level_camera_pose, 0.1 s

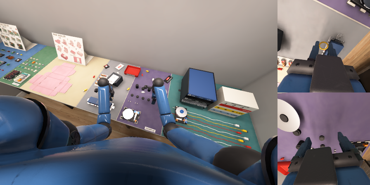R 135 740 397, -1 100 0, -18 -1 -98, 92. L -252 749 408, 0 100 1, -13 1 -99, 32. Base. Camera 821, 0 85 53, 100 0 0
R534685349499600500482499402092 L437687352500600501487501401032 B500500500

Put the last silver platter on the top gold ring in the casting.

R543685357499600499498499400094 L447687343500600500489500401022
